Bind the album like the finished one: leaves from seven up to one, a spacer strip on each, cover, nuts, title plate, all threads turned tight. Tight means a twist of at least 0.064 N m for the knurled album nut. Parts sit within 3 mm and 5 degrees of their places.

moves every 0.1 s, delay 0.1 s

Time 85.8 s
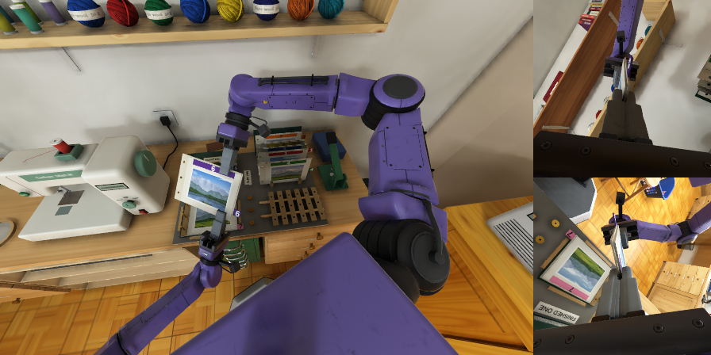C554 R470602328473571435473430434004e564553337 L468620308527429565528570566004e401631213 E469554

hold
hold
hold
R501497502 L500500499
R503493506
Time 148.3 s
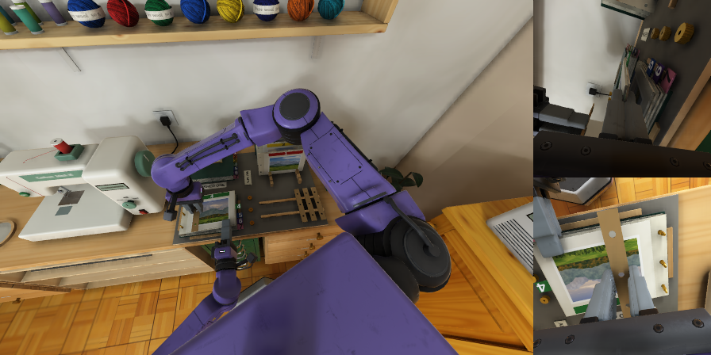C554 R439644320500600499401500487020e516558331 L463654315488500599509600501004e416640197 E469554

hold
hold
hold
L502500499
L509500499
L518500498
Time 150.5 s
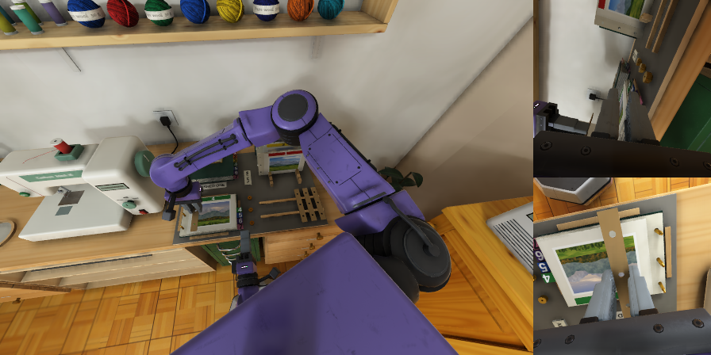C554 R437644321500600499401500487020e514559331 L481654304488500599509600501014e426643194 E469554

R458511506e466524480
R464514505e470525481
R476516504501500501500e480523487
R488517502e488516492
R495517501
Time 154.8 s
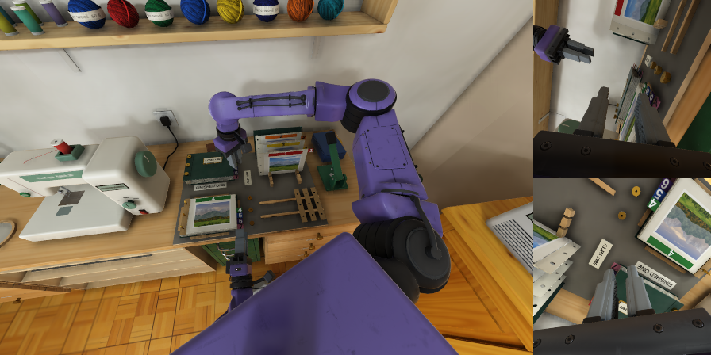C554 R474622357500600500439500421016e556557339 L478647303494489599510599511036e418641194 E469554

R562500540500474499500 L484471497523513499500
R562501540500474500500 L486478499523513499500
R562502539500474500500 L486483499523513500500
R561502538500474499500 L486485499523513500500
R561502538500474499500e530513489 L486486499523513499500
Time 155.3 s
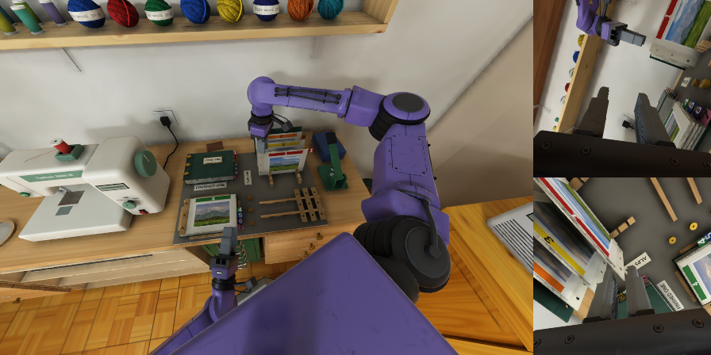C554 R499621373499600500471500404016e574562336 L471635302511460591516591539036e405635198 E469554

R560501538500474499500e527514489 L486487499522513499500
R557501536500476500500 L487488498521512499500
R551501532501479500500 L489489498519511500500
R537501523501485500500 L492492498514508500500
R522500514501491499500 L495495499509505500500
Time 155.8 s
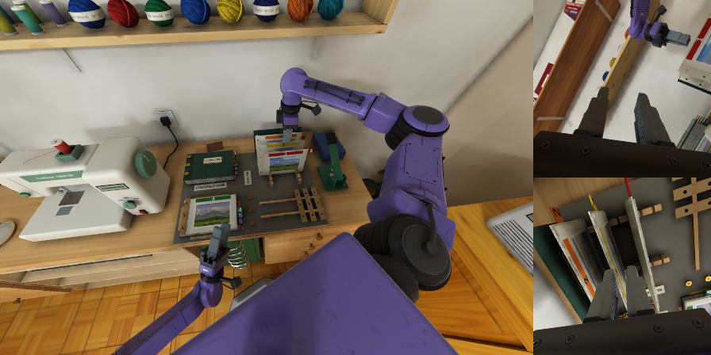C554 R522622387500600499504499400016e585567332 L466631301524435572525576560036e400632206 E469554

R510500506500495499500 L497497499505503499500
hold
hold
L500500500500500500500
hold
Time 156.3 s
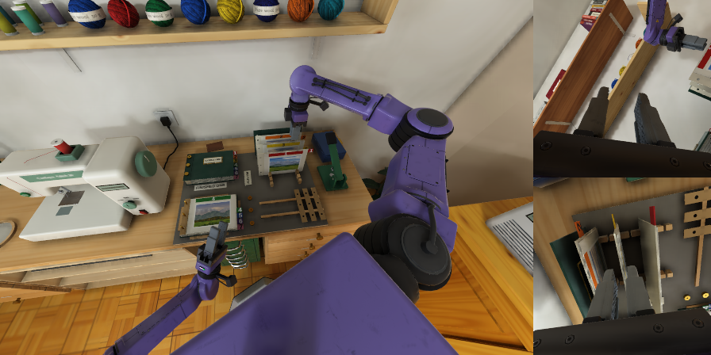C554 R527622391500600500513500401016e586568331 L465629301527429565528570565036e400631208 E469554

hold
R499506500
R499512499
R499522499
R499526499
R500524499
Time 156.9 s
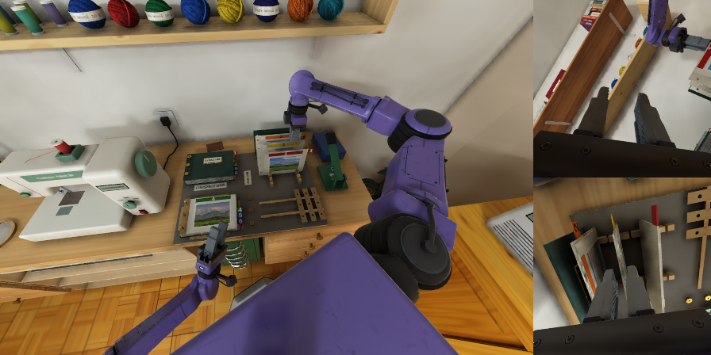C554 R527627391500600500513500401016e586569331 L465629301527429565528571565036e400631208 E469554

R500517500
hold
R500504500
hold
hold
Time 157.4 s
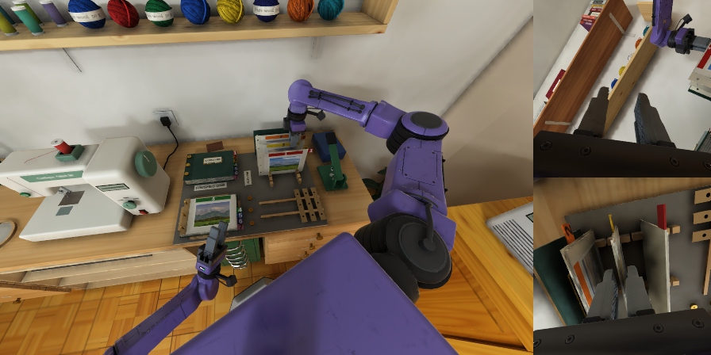C554 R527632391500600500513500401016e586570331 L465629301527429565528571565036e400631208 E469554

R500500500500500500484
hold
hold
hold
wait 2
R500493499
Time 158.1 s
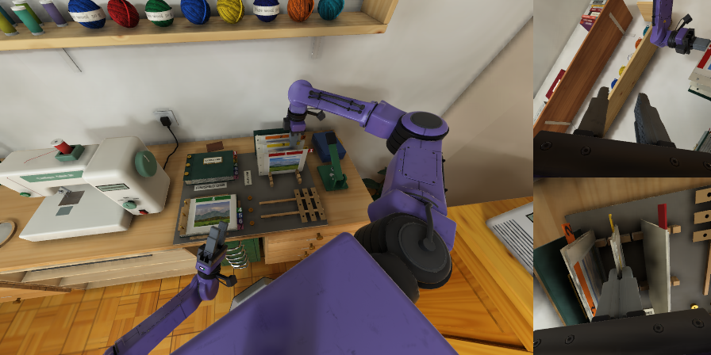C554 R527632391500600500513500401004e586570331 L465629301527429565528571565036e400631208 E469554

R499484499
R497468499
R494453498e496488501
R490440498e493484502
R487433498e489480503 L499499500
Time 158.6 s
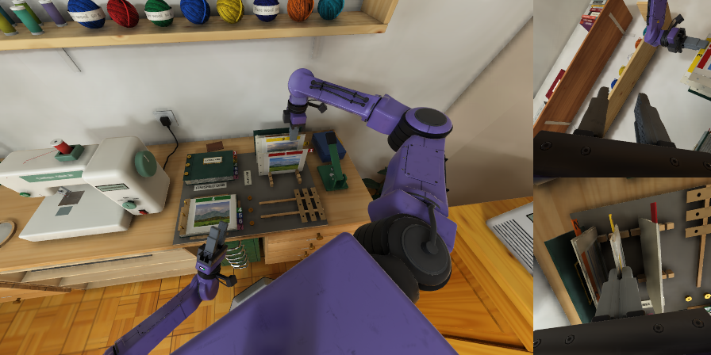C554 R526622390500600500513500401004e586568331 L465629301527429565528571565036e400631208 E469554

R484429498e485477504
R483429497
R481432494499501500500
R478440489497502501500
R473460476492505501500
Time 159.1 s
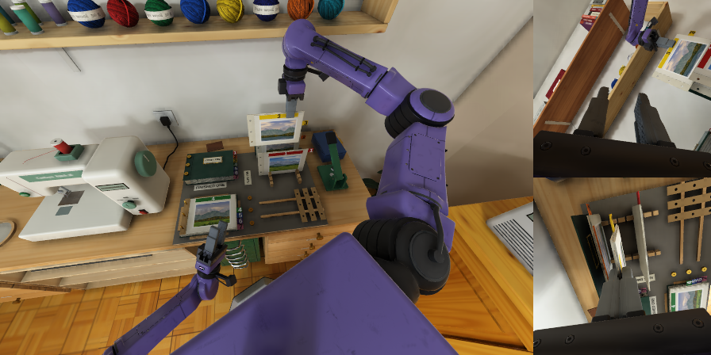C554 R520594389500600499512499401004e580558333 L464629301527429565528571565036e400631208 E469554

R466481463487508502500
R461500451483511502500e487492503
R457511444480513503500
R456516441478514503500
R455517439477514503500
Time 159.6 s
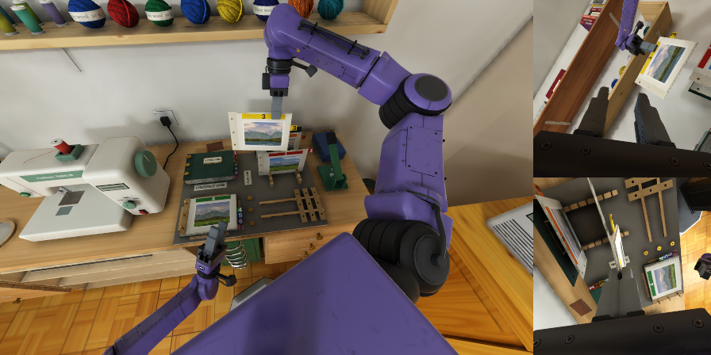C554 R505589373496598481500481402004e573552334 L465629301527429565528571565036e400631208 E469554

R454517439477514503500e490506505
R454517439477514503500e490510506
R454517439477514503500
R454517440477514504500
R454516440478514504500
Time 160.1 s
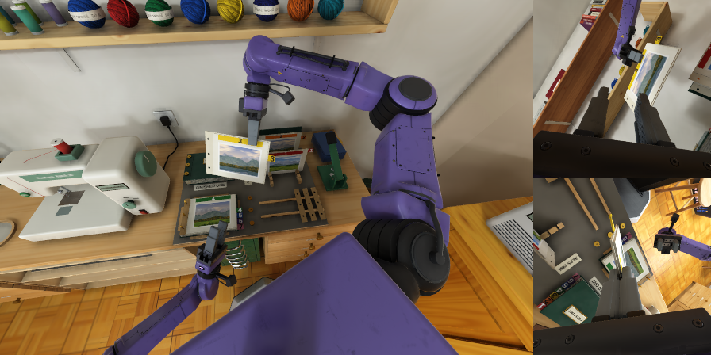C554 R487596349486588454484452414004e569554336 L465629301527429565528571565036e400631208 E469554

R455515442478514504500
R461513450481512503500e491515506 L501498501
R470510462485509502500 L502496504
R481506476491506502500 L505488511
L508481517
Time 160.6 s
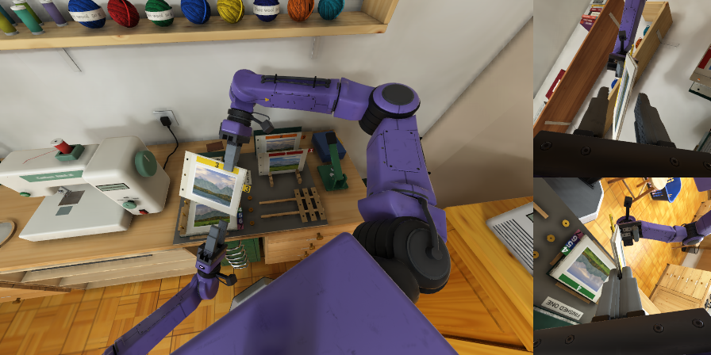C554 R472601330475573436473431432004e566558338 L465628302527429565528571565036e400631209 E469554

L508479519
L508481517
L505487511
hold
hold
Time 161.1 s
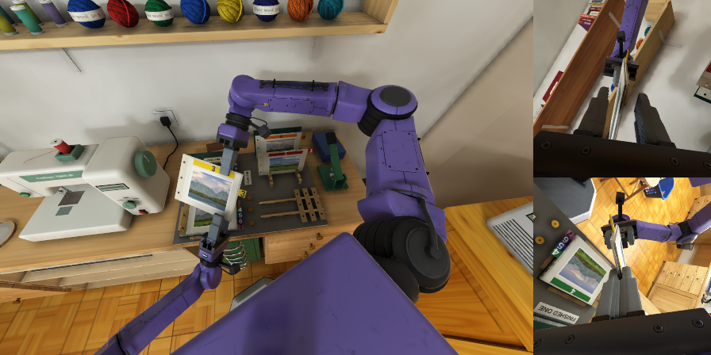C554 R470602328473571435473429435004e565559338 L468621308527429565528570565036e400631213 E469554

hold
R500500500
L500500500500500500464
hold
hold
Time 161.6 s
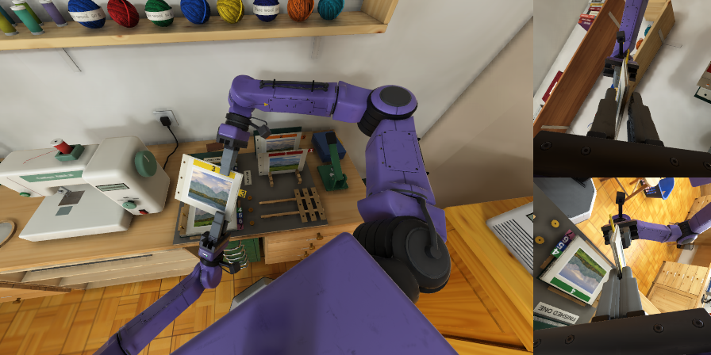C554 R470602328473571435473429435004e565559338 L468621308527429565528571565005e401631213 E469554

L500500500
hold
hold
R500500500500500500526
hold
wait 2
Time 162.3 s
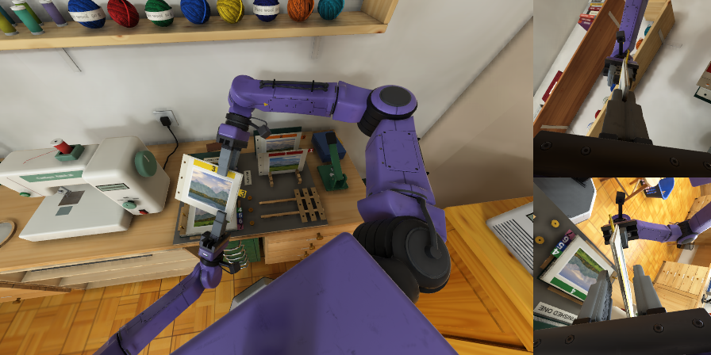C554 R470602328473571435472429435030e565559338 L468621308527429565528571565004e401631213 E469554

R501497502
R503493506 L500501499
R506487512 L499503498500499500500
R511482518501502499500 L498507496498498500500
R518485519502505496500 L497510497494496500500
R526493516505510493500 L496513500488493500500
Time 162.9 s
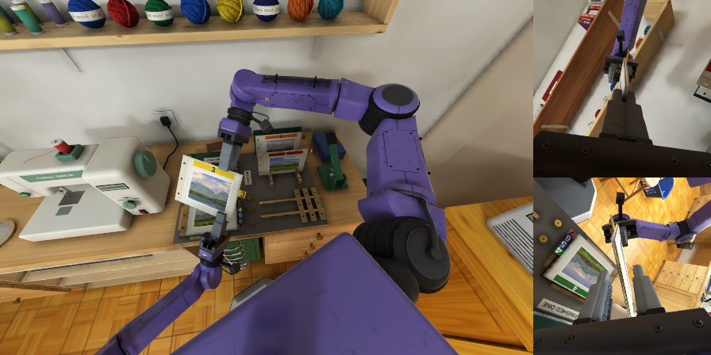C554 R472599331472571435472430435030e566558338 L467622308527430566528571565004e401631212 E469554

R533503512507514490500 L497515504483491501500
R537509509509517489500 L497516507480489501500
R539513508510519488500e540503484 L498516508479488501500
R540515507510519487500e539505483 L498517508478488501500
R540521505510520487497e538509482 L497517507478487501500
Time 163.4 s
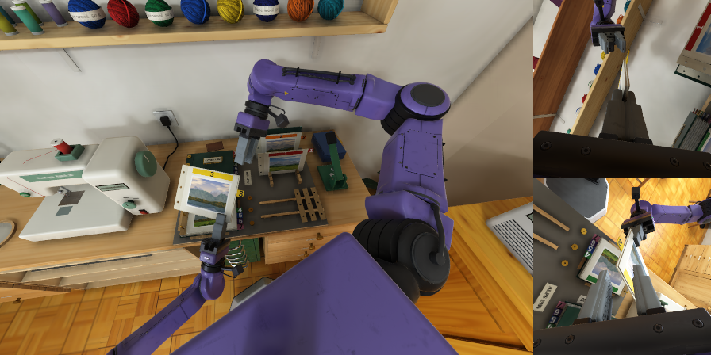C554 R484599336471580448452440436030e578556333 L466628309518446582520584551004e401632206 E469554

R541527503510519487500e537512481 L497517507478487501500
R542535500510519486500 L497517507478487501500
R543539498510520486500 L497517506478487501500
R543542497510520486500 L497517506478488501500
R543543497510520487500 L497517506478488501500
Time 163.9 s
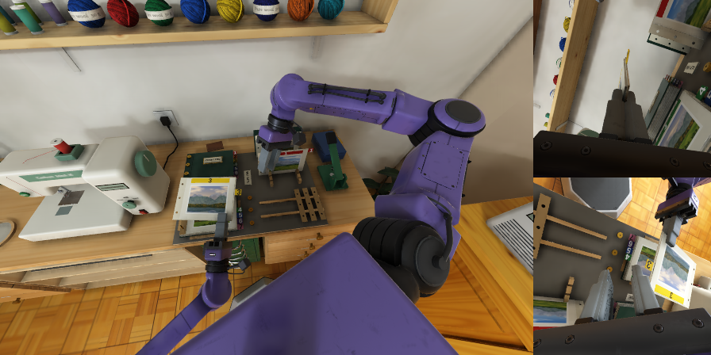C554 R501610337475591467426460446027e593561326 L464634312502474596512596526004e407636199 E469554

R543543497510519487500 L497519504481489501500
R544543497510519487500 L498522503485492501500
R544543497510520486500 L499523501490495501500
R544543496510520486500 L499521501
R543543496510519487500 L500516500
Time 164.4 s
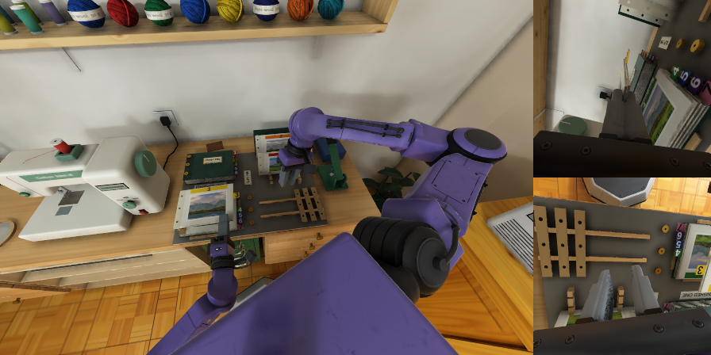C554 R518628336485598486408481465027e605571315 L464642314489498599509600503004e414639197 E469554

R540544496509518488500 L500510500
R532546497507514490500
R521549498505509493500
R511544499
R505533499
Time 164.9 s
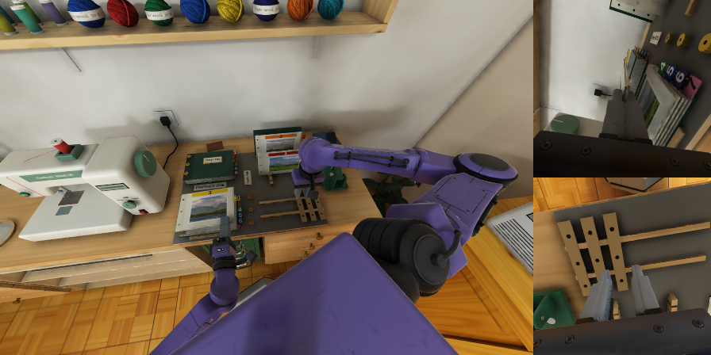C554 R532646335499600499401498485027e611579307 L463647314488500599509600501004e415640197 E469554

R502519499
hold
R500503500
R500501500500501500500
hold
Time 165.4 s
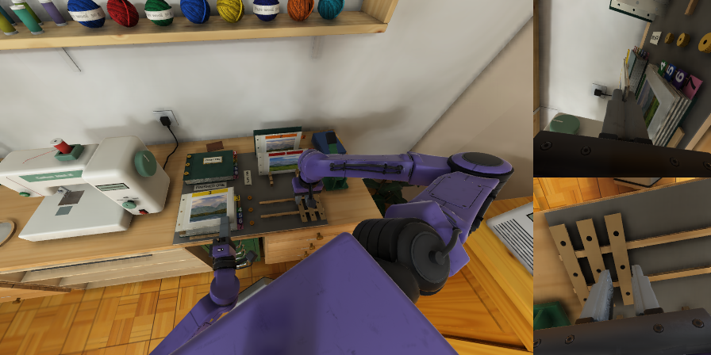C554 R534654335500600500401500486027e610578308 L463647314488500599509600501004e415640197 E469554

hold
hold
R500505500
R499511500
R499518500
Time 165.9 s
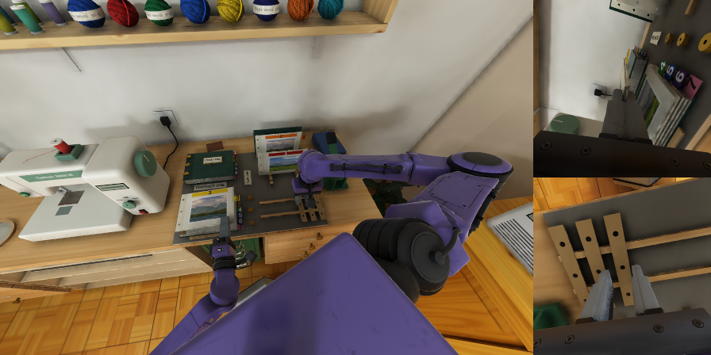C554 R534655335500600500401500487027e610578308 L463647314488500599509600501004e415640197 E469554

R499521500
R500518500
R500513500
hold
hold
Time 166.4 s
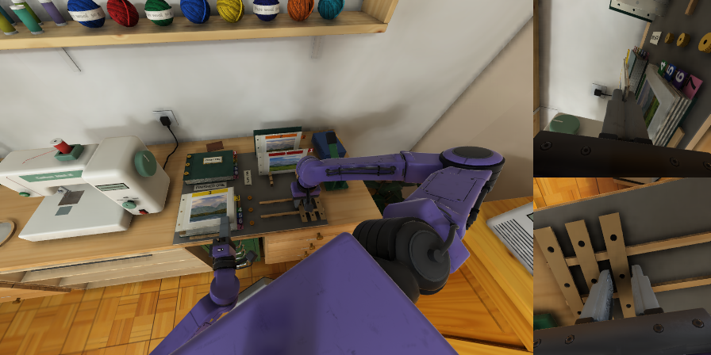C554 R534662335500600500401500487027e608577311 L464647314488500599509600501004e415640197 E469554

hold
hold
R500500500500500500485
hold
hold
hold
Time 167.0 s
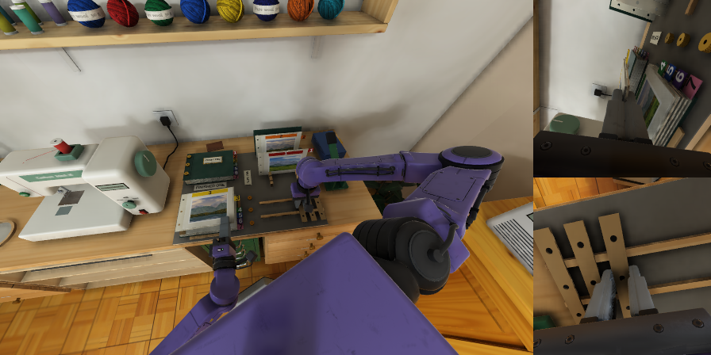C554 R534662335500600500401500487020e608577311 L464647314488500599509600501004e415640197 E469554

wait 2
R500494500
R500485500
R500470500
R500455500
R500442500
R498434499
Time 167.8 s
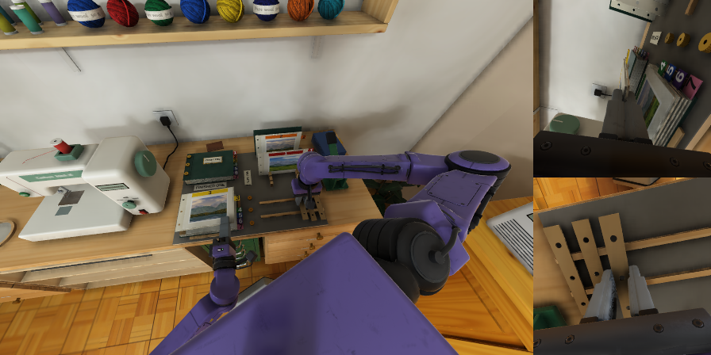C554 R534655335500600500401500487020e610578308 L464647314488500599509600501004e415640197 E469554

R492437498
R481446497
R463464494
R447480492
R435493490e447456555
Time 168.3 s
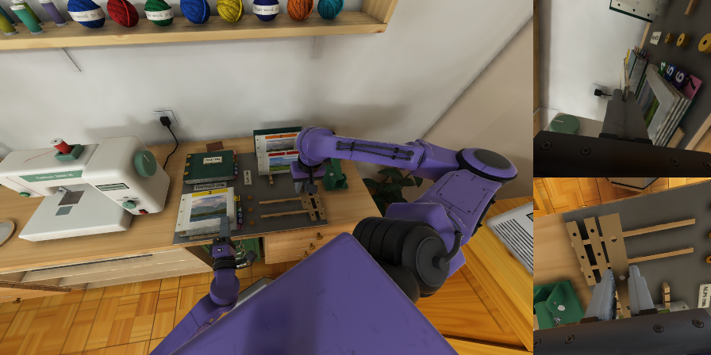C554 R528632334500600500401500487020e609575311 L463647314488500599509600501004e415640197 E469554

R429498489e436458553
R427501488e427466548
R425502487
R425503487
R425504487e421484525
